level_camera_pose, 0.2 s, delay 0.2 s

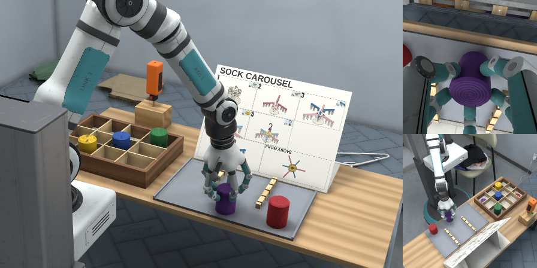R 117 853 1352, 15 98 11, -36 -5 93, 52, tips 0 -33 147, 33 -11 147, 20 28 147, -20 27 147, -31 -10 147. Camera 1257, 3 46 89, 100 -6 0
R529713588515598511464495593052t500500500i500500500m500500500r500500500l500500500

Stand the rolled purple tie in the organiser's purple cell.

R529712588515598511464495593035t500510496i487504495m492490495r508489494l513504494
